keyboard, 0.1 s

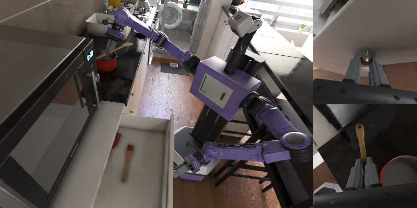R -224 493 931, -31 82 -48, -84 0 55, 10. L 184 792 346, -82 39 -41, 3 75 66, 21. Camera 856, 8 69 72, 99 -12 0

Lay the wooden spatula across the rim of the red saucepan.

R> a17 f3 w15 e2 x10 L> x21
